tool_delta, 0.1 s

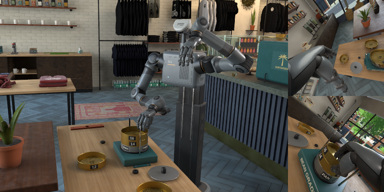R 15 599 1631, -26 91 -33, -51 -41 -75, 19, tips 17 29 123, 25 65 124, 6 63 125, -14 64 120. L 229 172 1492, 0 100 0, 58 0 82, 96, tips 17 13 122, 29 -106 123, 6 -107 125, -18 -107 121. Base. Camera 746, 0 23 97, 100 -2 0

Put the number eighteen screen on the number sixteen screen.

R499507485500500500530t500482500i502518500m500515499r498515501 B500500500
